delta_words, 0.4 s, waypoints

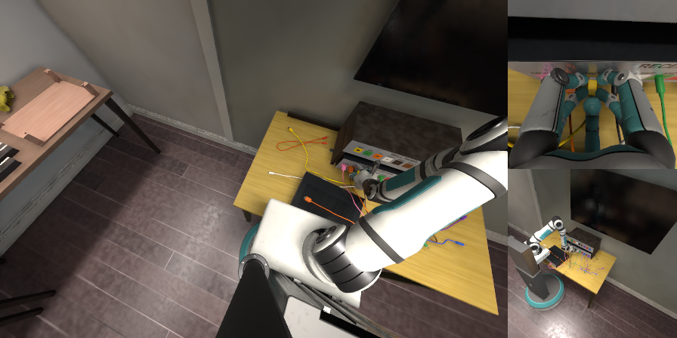R 553 821 354, 25 71 65, 36 56 -75, 23, tips 0 -24 147, 23 -7 147, 7 11 144, 12 -17 93, -12 -6 145. Base. Camera 1637, 0 91 42, 100 0 0

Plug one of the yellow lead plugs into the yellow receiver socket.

R right 1 away 3 tipaway 0 close 15t500500499i500500500m491488491r500500501l515507490 B500500500
